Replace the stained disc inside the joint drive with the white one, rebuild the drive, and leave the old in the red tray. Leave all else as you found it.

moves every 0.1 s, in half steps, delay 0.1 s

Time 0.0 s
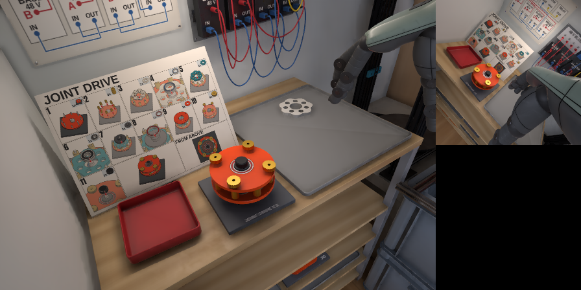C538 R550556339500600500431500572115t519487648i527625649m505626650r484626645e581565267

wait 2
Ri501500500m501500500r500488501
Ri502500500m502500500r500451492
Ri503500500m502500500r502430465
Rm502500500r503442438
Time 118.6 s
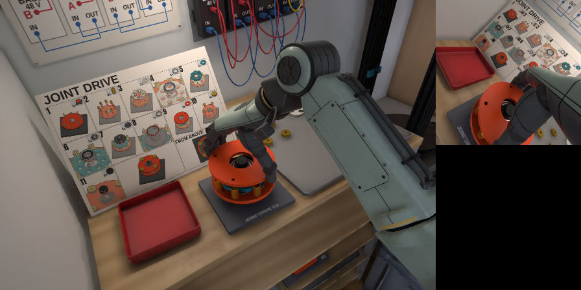C538 R495596359500600500422500563115t521478642i527634644m505635645r483630643e558576275

R513468532
R524478561
R533488583t496510502m501492502r501496501
R540496596
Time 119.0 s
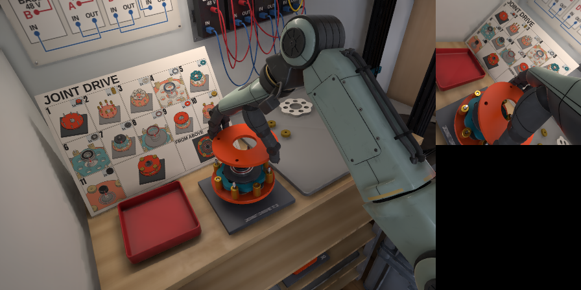C538 R499590368500600500422500563115t521478642i527634644m505635645r484630643e556575282

R543498599
R542500596
R542504596t496509502
R540514596
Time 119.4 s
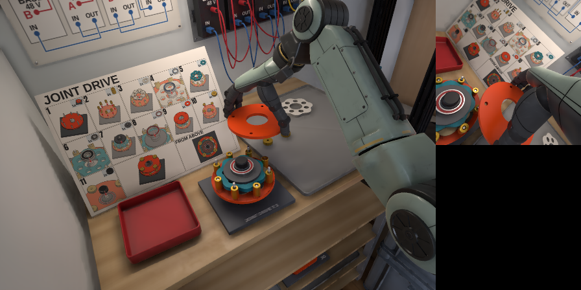C538 R508590389500600499422500563115t520478642i527634644m505635645r484630643e554571298

R537536586
R532560576
R526578561
R520584549
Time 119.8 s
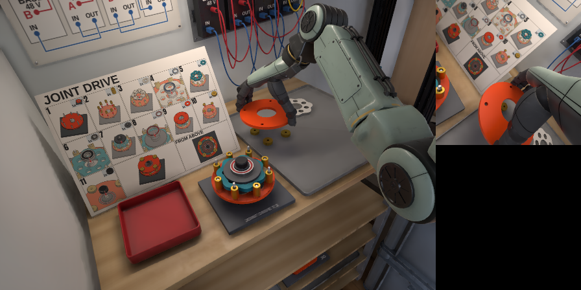C538 R516600408500600499422501563115t519478642i527634644m505635645r484630643e555566311

R513574530
R508558515t497508502i499486505
R501540503
R499524497
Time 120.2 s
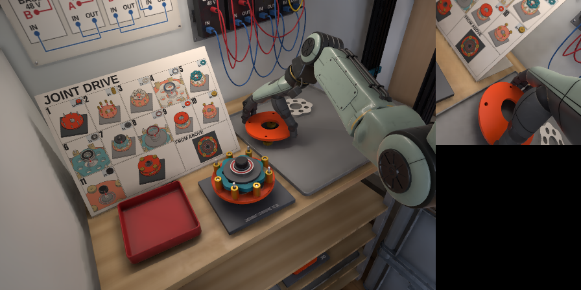C538 R519615414500600499422501563115t519477642i527633644m505635645r484630643e557564315

R499514497
R498512499500500500500t500507502i499490503m500494501r501497501
R498506499t500502500i500497501m500498500r500499500
Rt500500499i500501500m500501500r500501500
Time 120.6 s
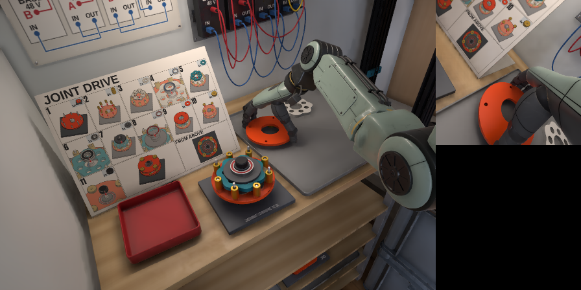C538 R519618414500600500422500563115t519477642i527633645m505634645r484630643e557564314

Rt499500500i500501500r500501499
Rt499499500i500500499m500501499r500501499
Ri500500499m500501498r500501499
Rt499498498i500503498m500503497r500504498
Rt504494495i500508494m500506495r500509494
